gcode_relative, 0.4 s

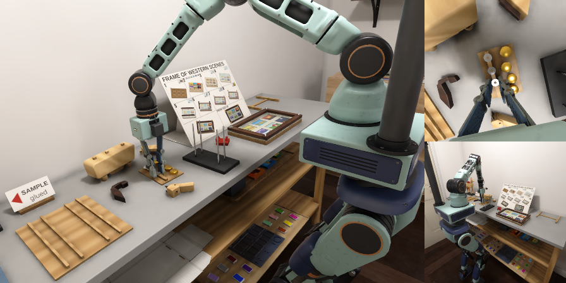R 517 293 32, 0 0 -100, -5 -100 0, 19. Base. Camera -167 747 477, 63 -66 -41, -74 -66 -6

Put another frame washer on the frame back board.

G91 G1 X-3.0 Y-6.5 Z14.6 A0.0 B0.0 C0.0 S0.1
